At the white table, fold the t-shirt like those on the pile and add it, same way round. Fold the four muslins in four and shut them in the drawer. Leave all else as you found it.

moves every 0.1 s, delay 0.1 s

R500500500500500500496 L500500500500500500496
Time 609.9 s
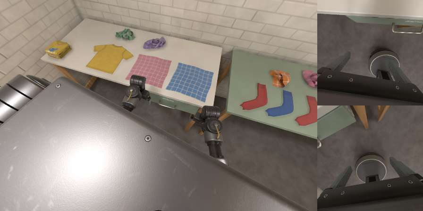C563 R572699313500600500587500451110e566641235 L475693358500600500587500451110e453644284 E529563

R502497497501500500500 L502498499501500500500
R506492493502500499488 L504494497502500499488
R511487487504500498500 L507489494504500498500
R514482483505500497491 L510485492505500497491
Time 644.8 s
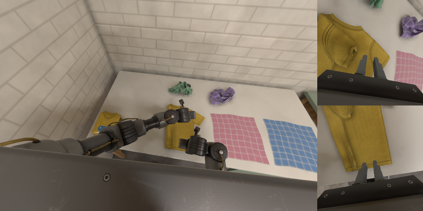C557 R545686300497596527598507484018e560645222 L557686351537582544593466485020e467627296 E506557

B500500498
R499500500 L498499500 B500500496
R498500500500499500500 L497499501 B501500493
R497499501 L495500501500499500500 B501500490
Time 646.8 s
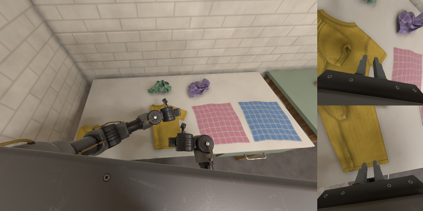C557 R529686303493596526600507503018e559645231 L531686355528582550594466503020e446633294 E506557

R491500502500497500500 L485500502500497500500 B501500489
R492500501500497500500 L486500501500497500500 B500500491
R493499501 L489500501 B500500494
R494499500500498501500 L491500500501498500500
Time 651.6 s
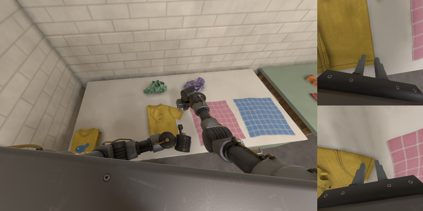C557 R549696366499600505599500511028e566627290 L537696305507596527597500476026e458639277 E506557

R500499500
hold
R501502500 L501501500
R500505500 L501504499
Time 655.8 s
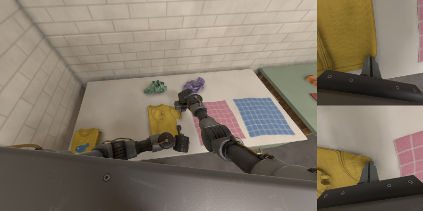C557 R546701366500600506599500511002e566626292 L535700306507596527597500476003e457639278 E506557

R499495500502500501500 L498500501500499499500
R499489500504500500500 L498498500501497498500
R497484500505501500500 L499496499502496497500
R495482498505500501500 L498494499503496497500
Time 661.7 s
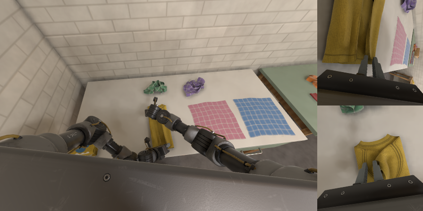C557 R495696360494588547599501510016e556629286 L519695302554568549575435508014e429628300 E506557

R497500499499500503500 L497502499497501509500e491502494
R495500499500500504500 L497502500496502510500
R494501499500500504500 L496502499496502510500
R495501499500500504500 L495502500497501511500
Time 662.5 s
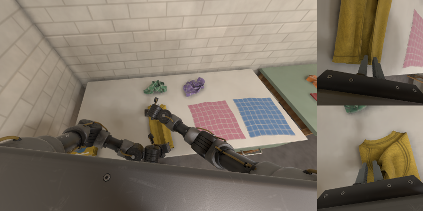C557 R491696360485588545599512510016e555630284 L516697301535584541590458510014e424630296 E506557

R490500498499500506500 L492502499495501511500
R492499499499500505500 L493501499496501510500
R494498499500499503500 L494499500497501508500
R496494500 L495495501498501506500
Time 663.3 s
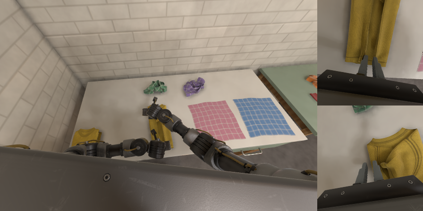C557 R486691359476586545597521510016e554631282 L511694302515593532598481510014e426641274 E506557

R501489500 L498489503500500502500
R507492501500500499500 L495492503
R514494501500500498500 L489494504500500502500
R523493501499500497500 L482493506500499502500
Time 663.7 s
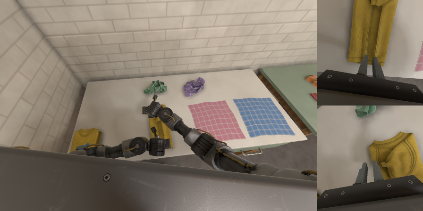C557 R487687359477586545597520510016e557632281 L509689303513594532598483510014e426642270 E506557

R529491502499500497500 L477491508500499502503
R535489503499500496500 L473490509500500503500e491504476
R536489503499500496503 L471489509500500504504
R538489503499500496500 L470488510500500503500
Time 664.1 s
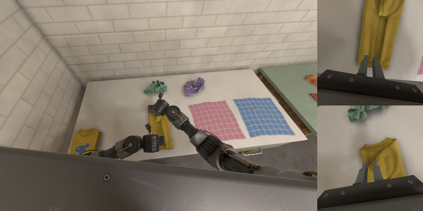C557 R500683360481588544598516510016e564634279 L499686306510594532599487510018e423643260 E506557

R538489503499500496500 L470488510500500503500
R536489503499500495500 L472489510500500503500
R532490503499500496500 L475490509500500503500
R526492502499499497500 L480492507500500503500
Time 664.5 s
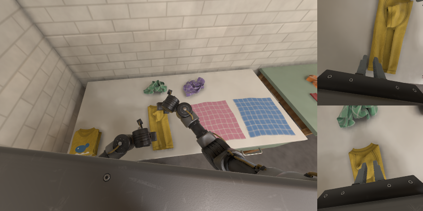C557 R515678361487590543599510510019e568636277 L487681310506595531599490510018e422644250 E506557

R519495501499500498500 L485494505
R510497501 L492496503
R504499501500500499500
hold
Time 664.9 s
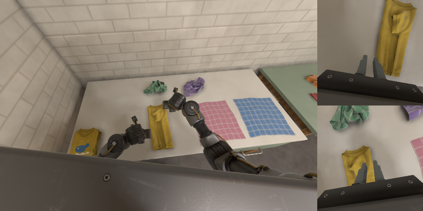C557 R522676362489590542599508510019e569636276 L482679312504595531599492510018e422644247 E506557

hold
R500500501500497500500e501498504 L497500504501502501503
R500500503500494499503 L493500508501504501504
R500500505500491499500 L490500513502507501500
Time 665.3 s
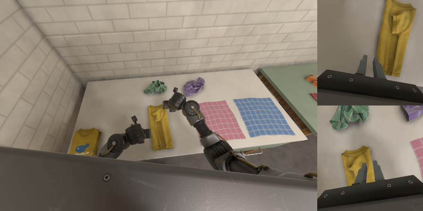C557 R522676362488590541599507514019e570635277 L481679313504595532599493508018e422644247 E506557

R500501506500488499504 L489500516502509501503
R500502507501486499500 L488500520503510501500
R500503507501485498500 L490500522503511501500
R501504508501484498500 L492499525503512501500
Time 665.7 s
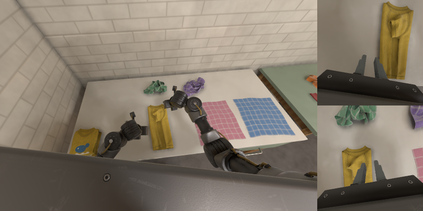C557 R522677364483590540596505528024e569634279 L477679319506594534600494497024e425645244 E506557

R501505508500484499503 L493499525503512502503
R501506508500485499500 L494499526504511502500
R500505508501485499500 L495499527504511502500
R500506508501484498500 L497500527503512501500
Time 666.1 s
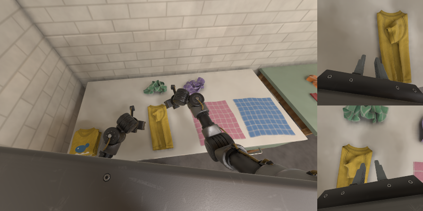C557 R522679368476590535586503552027e570630285 L473679331511592537597497478027e437646244 E506557

R500506508501484498503 L499500528503512501503
R500506508500485499500 L501500528503512501500
R500507507500485499500 L501500529503512502500
R497508508500487499500 L503502530502514501500
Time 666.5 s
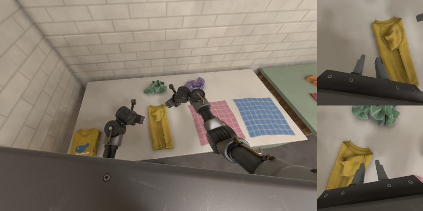C557 R522682372470591530572501569030e572625293 L473679343517591538592500461030e450645251 E506557

R496509508500489499500 L505506531500515500500
R493509508500489500500 L510510532500515500500
R493511508500489500500 L513513533500515500500
R491512509500490500500 L514517534500516500500
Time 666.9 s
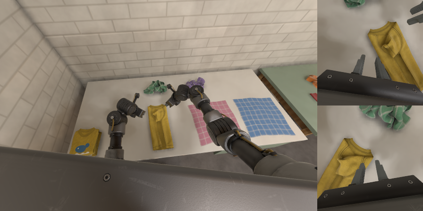C557 R520685374467591525560500580030e571621298 L476681354523591535583500444030e457643262 E506557

R489513509500490500500 L516519535500516500500
R488513508500491500500 L517519534500515500500
R490512508500491500500 L517519532500513500500
R495509509501493500500e475469521 L515516526500510500500
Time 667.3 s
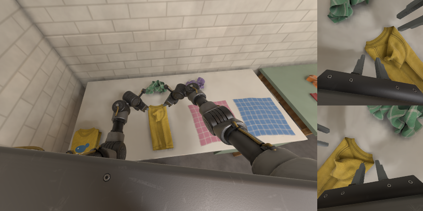C557 R516692378463591520547500588030e562608309 L483690370531591528566500425030e452637284 E506557

R495507505500495500500e478474515 L511511519501508500500
R496506498499497500500e487486507 L506505509
R497502496e495494502 L502501502500501500500
Re499499500
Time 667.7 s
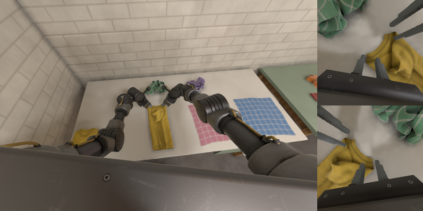C557 R514694379461591517541501591030e556601313 L487694377534591525559500419030e451634291 E506557

hold
hold
R500503500 L500503499
R501505498 L500505498
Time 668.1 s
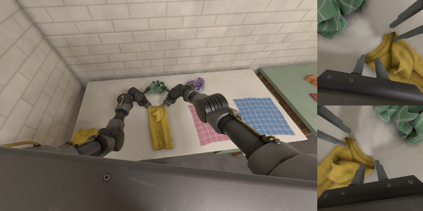C557 R513694380461591517541500591030e556601313 L487694377534591525559500419030e451634292 E506557

R501506497e501509495 L500507497
R502506497 L500506497
R501507497 L500506497
R501506499 L501506498
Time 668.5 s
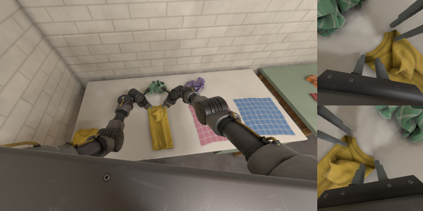C557 R514697379461591517541500591030e556604311 L487697376534591525559500419030e450634291 E506557

R501506498e499507495 L501507498500500499500
R501506498501500499500e500507495 L500506497
Re500504497
L500501499
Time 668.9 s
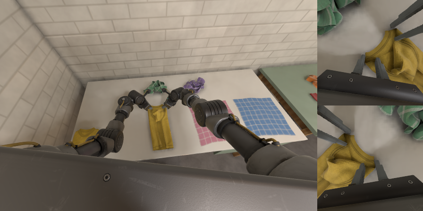C557 R514699378462591517541500591030e556606309 L488699375534591525559500419030e450634290 E506557

hold
hold
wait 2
R500501500
R499502500 L501502500
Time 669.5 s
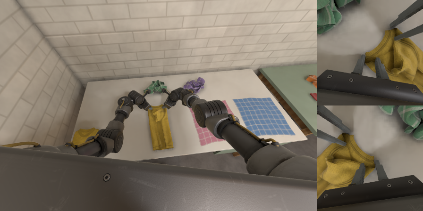C557 R514699378462591518541499591030e556606310 L487699375534591525559500419030e450635290 E506557

R499502500
R499502500 L500502500
R499503500
R499503500500500500495 L501503500500500500493
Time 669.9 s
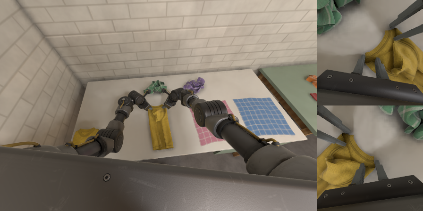C557 R514700378462591518541499591030e555606310 L488700375534591525559500419029e450634291 E506557

R499503499
R499502498500500500490 L501503499500500500490
R499503498 L501503499
R499503499500500500492 L501503499500500501493
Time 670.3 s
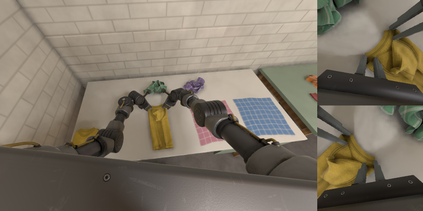C557 R514700378462591518541499591020e555606310 L488700375535590525559500419020e450635291 E506557

R499503498 L501503498
R500503498500500500497 L501503499500500500497
R499503497 L501503498
R499503497500500500496 L501503498500500500496
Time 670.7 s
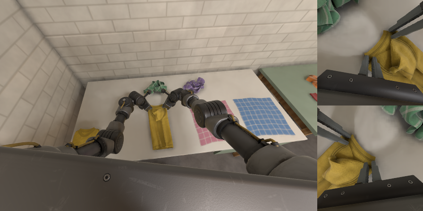C557 R513700378461591518541499591010e556606310 L488700375535590525559500419010e450635290 E506557

L502504498
R500503498
R500504497499500499500 L501503498
R500504497 L502503498
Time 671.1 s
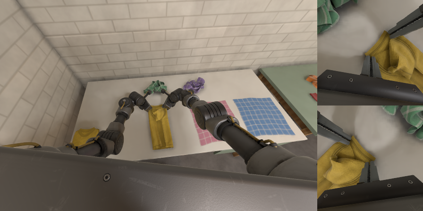C557 R513700377461590518541499591004e556608308 L489700374535590526559500419004e450635289 E506557

hold
L501504499
hold
R500503498
hold
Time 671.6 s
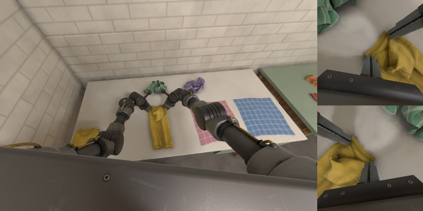C557 R513700377462591518541499591004e556608308 L489700374535590526559500419004e450636289 E506557

hold
hold
R501498499500500500500 L500498498500500501500
R501492497501500500500 L500492498
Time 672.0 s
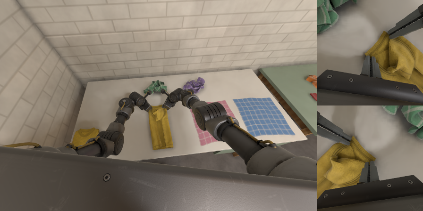C557 R513699376462591518541499591003e557609307 L489699373534590526559501419003e450636288 E506557

R500485495502499500500 L501485497502501502500
R500479493503499499500e517521483 L502479496503502502500
R500475492504499499500 L502475493503501502500
R500475490504498499500 L501474492503501502500
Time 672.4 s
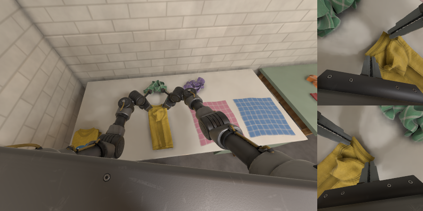C557 R513693374463590521540496592003e562617301 L490693372533590528558504418003e451637285 E506557

R502476489504498499500 L500476490504502502500
R502476488505498499500 L501476489505502502500
R502477485505498499500 L503477485505502503500
R502478483505498499500 L503477483505502503500
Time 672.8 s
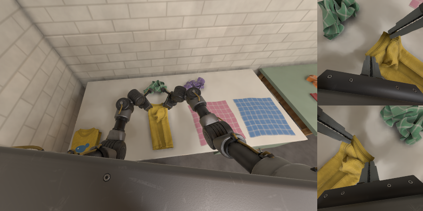C557 R514681368464589526537488592003e568626292 L490681366530589533555512418003e454640277 E506557

R503480481505499499500 L503479481505502502500
R503482480505499499500 L503482481504501502500
R502485480505498499500 L503485480504501502500
R503487480505498499500 L503488479505502503500
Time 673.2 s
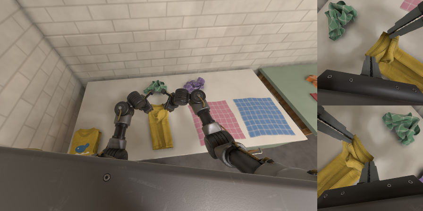C557 R515674361464588532535481592003e569630286 L491674360528588538553519417003e456642271 E506557

R503489478505498498500 L503489477505502503500
R503490476505498498500 L503490476505502503500
R503490474505498499500 L503490475505502502500
R503491474505498499500 L504491475505502502500
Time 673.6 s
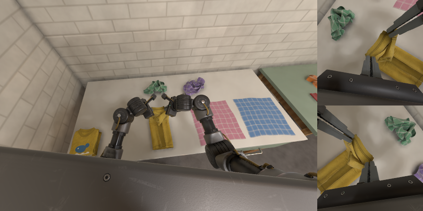C557 R516669350465586538532472591003e571637275 L493669348525586544550528418003e449645260 E506557

R503493474505498499500 L504493475505502502500
R503496473505498498500 L504495474505502502500
R503498474505498498500 L504497474505502502500
R503500475505498498500 L505499475505502502500
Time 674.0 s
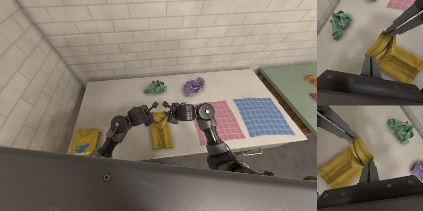C557 R517666341466583543529466589003e572640267 L494666339524584550547535419003e435645260 E506557

R503503475505499499500 L505503475504502502500
R504505475505499499500 L505506475504502502500
R504506475505498499500e534503469 L505508474504502502500e475458574
R504507476504498499500e540498475 L503509476503502502500e495460567
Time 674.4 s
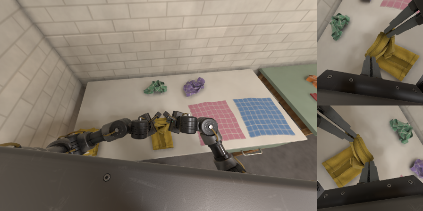C557 R519668329467581549526458587003e584643251 L497667326522580555544543421003e409628291 E506557

R503509476504498500500e547493481 L504511476503502502500e513465556
R503510475505499500500 L503512476503502502500e523473546
R504511476505499499500 L503513477504501502500e528483531
R505512478504499499500 L504513478503501502500e529492519
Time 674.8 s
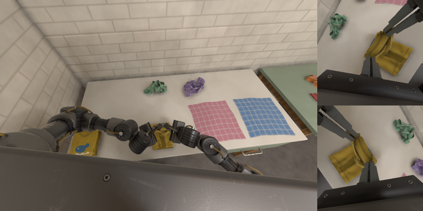C557 R520672319467578552524453585003e598641246 L497671317522578559541547422003e413617308 E506557

R504513480504499500500 L504515480503501502500e529497511
R503516481504500500500 L503517481503501502500e528502505
R503520482503500499500 L503520481502501502500e528504502
R503521482503500499500 L503521482502501502500e527505500
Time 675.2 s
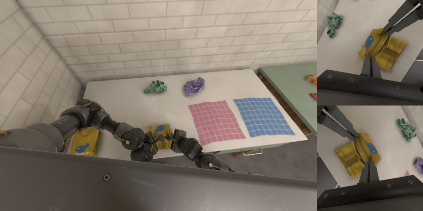C557 R522679310466576556522448583003e606639239 L499679308520576562539552424003e429615315 E506557

R503522484 L502522484502501501500e527504499
R503523485502500499500 L502522485e526505498
R502522488 L501522487
R501521489 L501522489500500501500
